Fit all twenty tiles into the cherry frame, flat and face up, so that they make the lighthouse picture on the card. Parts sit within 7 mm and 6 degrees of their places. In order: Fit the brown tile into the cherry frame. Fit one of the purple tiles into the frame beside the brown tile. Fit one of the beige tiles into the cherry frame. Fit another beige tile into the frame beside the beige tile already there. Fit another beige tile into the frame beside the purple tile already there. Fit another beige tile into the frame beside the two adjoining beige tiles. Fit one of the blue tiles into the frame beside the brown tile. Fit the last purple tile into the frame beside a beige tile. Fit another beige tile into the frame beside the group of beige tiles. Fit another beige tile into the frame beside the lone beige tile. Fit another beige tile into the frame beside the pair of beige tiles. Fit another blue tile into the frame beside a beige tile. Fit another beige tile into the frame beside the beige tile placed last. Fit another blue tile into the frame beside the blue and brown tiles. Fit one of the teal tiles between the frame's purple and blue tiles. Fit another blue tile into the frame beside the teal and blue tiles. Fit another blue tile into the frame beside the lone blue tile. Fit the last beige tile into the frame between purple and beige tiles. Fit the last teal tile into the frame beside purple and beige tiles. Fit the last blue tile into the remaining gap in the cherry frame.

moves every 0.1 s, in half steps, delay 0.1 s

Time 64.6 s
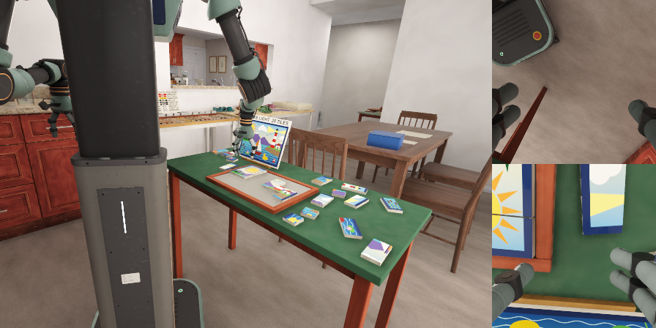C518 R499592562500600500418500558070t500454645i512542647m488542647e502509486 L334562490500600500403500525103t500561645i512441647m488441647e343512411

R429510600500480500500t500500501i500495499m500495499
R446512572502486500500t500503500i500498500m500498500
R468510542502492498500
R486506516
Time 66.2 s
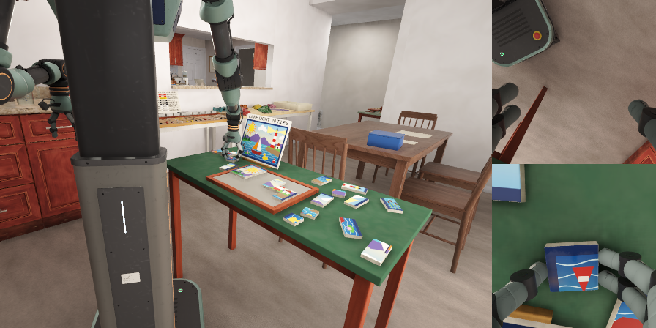C518 R486604580500600500413500549045t500467646i512530647m488530647e483502513 L334562489500600500403500525103t500561645i512441647m488441647e343512411

Rt500505499i500496499m500496499
Rt500509498i500494499m500494499
Ri500493498m500493498
Rt500510497i500492498m500492498
R501498496t500510498
R501486496
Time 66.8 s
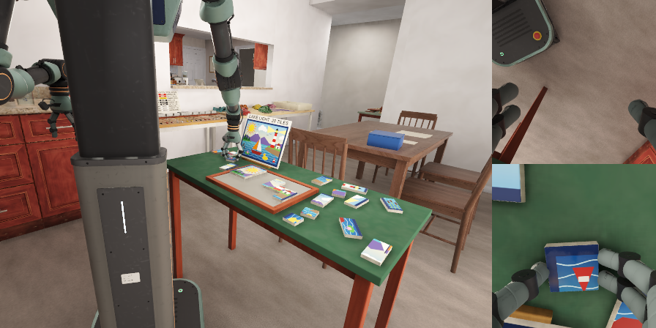C518 R486604579500600500413500549043t500468645i512529646m488529646e482502513 L334562489500600500403500525103t500561645i512441647m488441647e343512411

R501470494
R498460482500496500500
R492456465500492500500
R485460442500490500500
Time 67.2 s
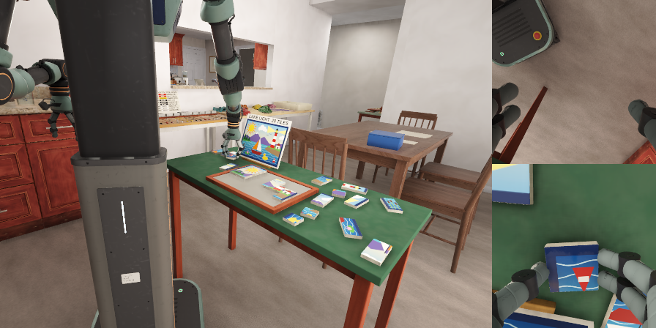C518 R486598577500600500412500547043t500468646i512529646m488529646e487508502 L334562490500600500403500525103t500561645i512441647m488441647e343512411

R480464419500492500500
R478476402500494500500
R475488396
R473498394
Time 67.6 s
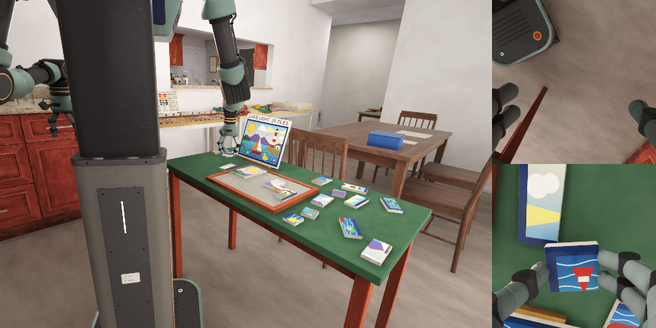C518 R481592559500600501409500542043t500468646i512529646m488529646e492514480 L334562489500600500403500525103t500561645i512441647m488441647e343512411

R473500394500502500500
R478498408
R486496438498502502500
R492496465498502502500
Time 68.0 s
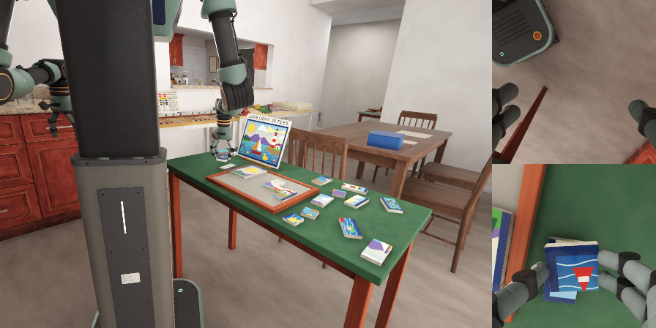C518 R476591539500600501410500543043t500468646i512529646m488529646e494515462 L334562489500600500403500525103t500561645i512441647m488441647e343512411

hold
hold
hold
R500498498
